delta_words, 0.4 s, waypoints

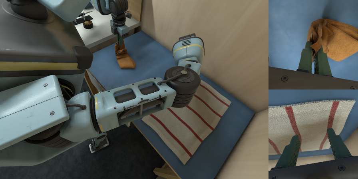R 360 521 409, 44 84 -32, 57 1 82, 52. L -60 488 638, -1 100 -1, 63 0 -77, 6. Base. Camera 1426, 5 85 53, 100 -6 0

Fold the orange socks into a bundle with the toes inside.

R left 1 L right 40 up 9 near 58 tipaway 0 open 1 B499500500
